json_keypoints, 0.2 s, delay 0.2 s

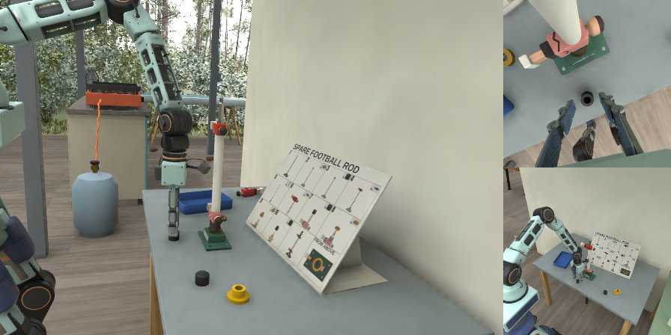R 485 -105 44, 0 0 -100, -23 -97 0, 56. Base. Camera 312 -1081 453, 36 90 -23, 93 -35 7
{"arm": {"points": [484.0, -104.5, 164.5, 493.3, -67.8, 44.4, 475.8, -141.8, 44.6]}, "base": [0.0, 0.0, 0.000]}

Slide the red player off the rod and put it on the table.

{"arm": {"points": [482.7, -101.7, 248.7, 481.4, -63.8, 128.7, 482.5, -139.8, 128.7]}, "base": [0.2, 0.2, 0.000]}
